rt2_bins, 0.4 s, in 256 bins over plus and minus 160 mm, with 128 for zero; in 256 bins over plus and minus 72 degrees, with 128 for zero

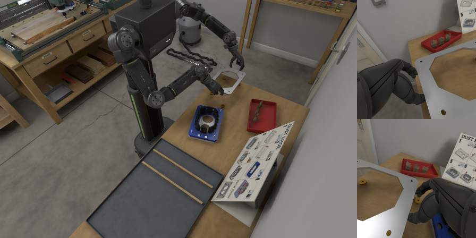R 414 137 950, 1 42 -91, 99 -10 -4, 49, tips 8 9 104, 16 72 105, 5 70 105, -8 34 54, -18 33 49. L 407 385 950, 2 -41 -91, -99 -14 4, 49, tips 8 -10 104, 17 -73 105, 5 -70 105, -8 -34 54, -18 -33 49. Base. Camera 831 -752 1873, -40 48 -78, 80 59 -5

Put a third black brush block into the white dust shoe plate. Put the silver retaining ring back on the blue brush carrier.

0 139 85 128 127 128 133 100 128 128 128 128 128 128 128 128 128 128 128 128 128 128 128 130 84 128 128 128 133 101 128 128 128 128 128 128 128 128 128 128 128 128 128 128 128 128 128 128
